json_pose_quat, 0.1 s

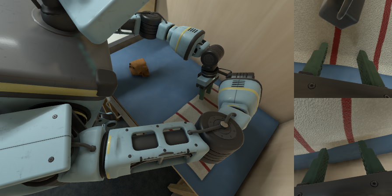R 694 -233 884, 23 -49 -84, 91 43 -1, 52. L 615 -63 883, 13 -31 -94, -90 -43 2, 51. Base. Camera 202 -332 1426, 19 49 -85, 96 -26 6
{"right": {"position": [0.694, -0.233, 0.884], "rotation": [0.238, 0.513, 0.810, -0.154], "gripper": 0.052}, "left": {"position": [0.615, -0.063, 0.883], "rotation": [0.098, 0.834, -0.524, 0.141], "gripper": 0.051}, "base": [0.000, 0.000, 0.000]}

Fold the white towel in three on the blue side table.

{"right": {"position": [0.700, -0.237, 0.861], "rotation": [0.241, 0.516, 0.808, -0.152]}, "left": {"position": [0.621, -0.066, 0.860], "rotation": [0.095, 0.831, -0.529, 0.143]}}
